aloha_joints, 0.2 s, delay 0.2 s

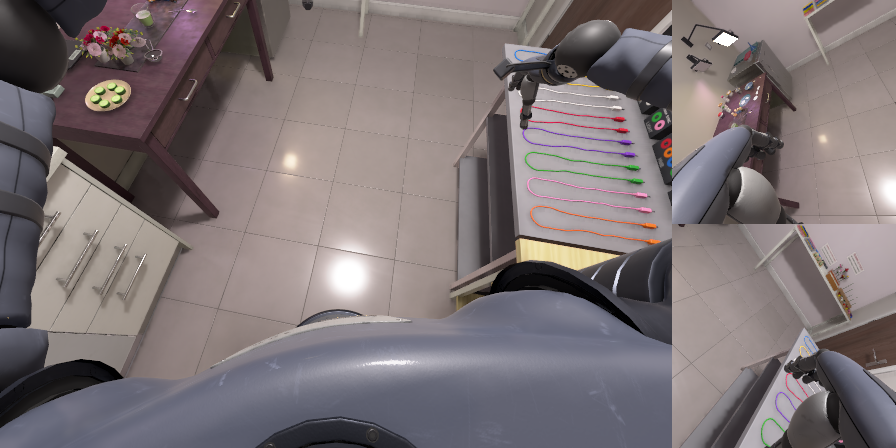R joints 89 81 -104 101 48 -58 48, 520 -527 285, -8 -24 -97, 96 -29 -1, 96, tips 15 -12 123, 21 106 124, 4 106 125, -13 107 122, -28 104 102. L joints 96 2 -69 74 55 -97 64, 613 -66 525, -1 0 -100, -100 0 1, 96, tips 15 12 123, 21 -106 124, 4 -106 125, -13 -107 122, -28 -104 102. Torso joints 866. Base. Head -12 66. Camera 115 -14 753, 39 -8 -92, -21 -98 0
[1.679, 0.037, -1.212, 1.285, 0.959, -1.700, 1.108, 1.00, 0.015, 0.012, 0.123, 0.021, -0.106, 0.124, 0.004, -0.106, 0.125, -0.013, -0.107, 0.122, -0.028, -0.104, 0.102, 1.553, 1.418, -1.816, 1.767, 0.844, -1.004, 0.845, 1.00, 0.015, -0.012, 0.123, 0.021, 0.106, 0.124, 0.004, 0.106, 0.125, -0.013, 0.107, 0.122, -0.028, 0.104, 0.102, 0.866, 0.000, 0.000, 0.000, -0.210, 1.153]

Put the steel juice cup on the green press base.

[1.680, 0.036, -1.213, 1.285, 0.958, -1.701, 1.110, 1.00, 0.015, 0.012, 0.123, 0.021, -0.106, 0.124, 0.004, -0.106, 0.125, -0.013, -0.107, 0.122, -0.028, -0.104, 0.102, 1.553, 1.421, -1.816, 1.771, 0.838, -1.003, 0.849, 1.00, 0.015, -0.012, 0.123, 0.021, 0.106, 0.124, 0.004, 0.106, 0.125, -0.013, 0.107, 0.122, -0.028, 0.104, 0.102, 0.866, -0.077, 0.000, -0.001, -0.211, 1.153]
